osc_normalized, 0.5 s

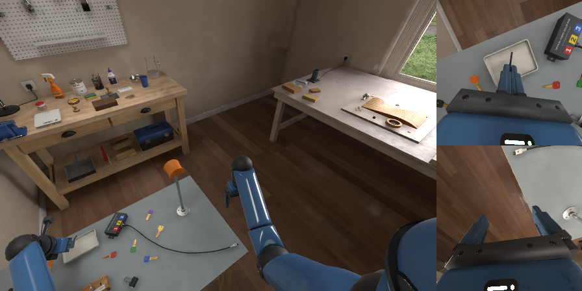R 564 -244 152, 0 0 -100, 0 100 0, 94. L 609 459 73, 42 -7 -91, -22 -98 -3, 3. Base. Camera 112 -23 900, 73 -21 -65, -28 -96 0

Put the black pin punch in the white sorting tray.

[0.000, 0.000, 0.000, 0.000, 0.000, 0.000, -1.00, 0.042, -0.043, -0.036, -0.048, -0.029, 0.047, 1.00, 0.000, 0.000, 0.000]
